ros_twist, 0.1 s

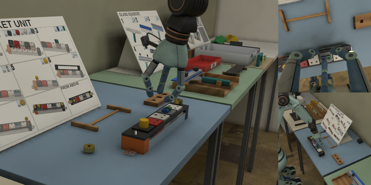R 382 -116 892, 24 -6 -97, -64 -76 -11, 36, tips 0 -26 146, 22 13 147, -23 13 147. Base. Camera 28 750 1145, 42 -87 -26, -89 -45 6

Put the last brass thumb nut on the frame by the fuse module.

twist: {linear: {x: 0.050, y: 0.199, z: 0.003}, angular: {x: -0.44, y: -0.09, z: 1.70}}
gripper: {position: 0.036}
thumb: {thumb_x: 0.000, thumb_y: 0.000, thumb_z: 0.000}
index: {index_x: 0.000, index_y: 0.000, index_z: 0.000}
middle: {middle_x: 0.000, middle_y: 0.000, middle_z: 0.000}
cmd_vel: {linear: {x: 0.000, y: 0.000}, angular: {z: 0.00}}
